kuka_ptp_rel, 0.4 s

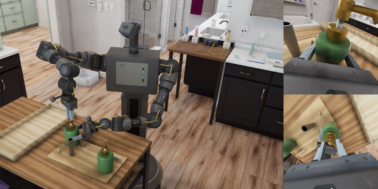R joints 124 38 -120 107 -75 22 19, 508 -306 200, 0 0 -100, -70 -72 0, 33. L joints 41 -11 -62 74 -21 -20 -145, 509 -309 72, 31 -91 -26, -95 -32 0, 86. Torso joints 739. Base. Camera 1793 206 1078, -88 -7 -48, -10 99 4

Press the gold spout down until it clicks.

R: PTP_REL {A1 -0.48, A2 0.09, A3 -0.06, A4 0.10, A5 0.27, A6 -0.51, A7 0.09}
R: GRIP(33.6)
L: GRIP(75.6)
